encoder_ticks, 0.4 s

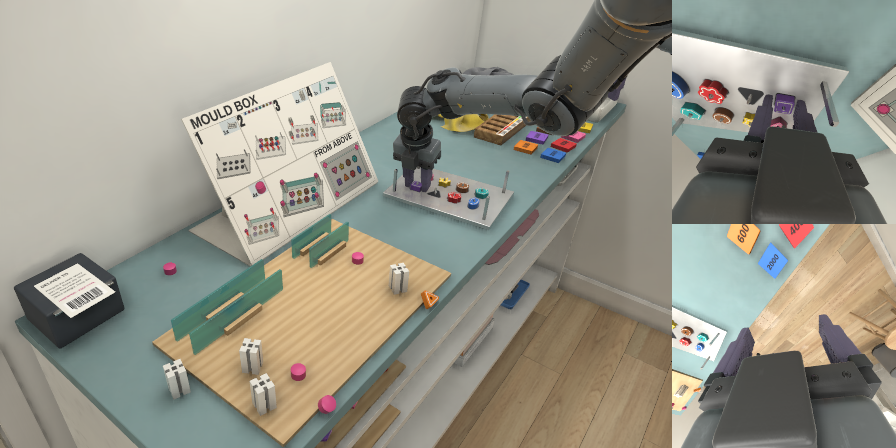R joints 36 -4 -7 66 3 -102 5, 619 -169 197, 0 0 -100, 0 -100 0, 94. L joints 36 -15 37 51 41 -63 71, 592 255 28, 19 -18 -97, 69 72 0, 32. Torso joints 652. Base. Camera -431 673 655, 81 -18 -57, -21 -98 1
2455,1999,1968,2804,2080,882,2110,94,2455,1872,2467,2630,2517,1332,2853,32,652,0,0,2048

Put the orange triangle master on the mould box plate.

2455,1999,1968,2804,2080,882,2110,94,2454,1872,2463,2635,2522,1327,2850,39,652,0,0,2048
